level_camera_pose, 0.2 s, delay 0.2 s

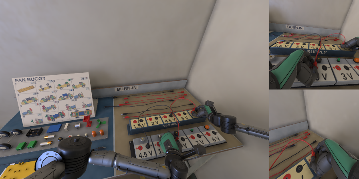R 381 489 421, -42 76 50, 70 -8 71, 1, tips 19 35 107, 19 57 108, 7 45 62, -10 43 55, -22 42 51. L 216 508 247, 60 72 34, 42 8 -90, 1, tips 20 -35 106, 19 -57 108, 6 -45 63, -10 -44 55, -22 -42 50. Base. Head 0 31. Camera 542, 0 59 81, 100 0 0
R595622355458576550570492571001t500500500i500500500m500500500r500500500l500500500 L554627312560572534542508410001t500500500i500500500m500500500r500500500l500500500 B500500500 E500500

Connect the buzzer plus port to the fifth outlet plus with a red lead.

R595624355457576550570493571000t502527481i505475480r499500500 L554630312561572534542507410000t501474480i506525479r499500499
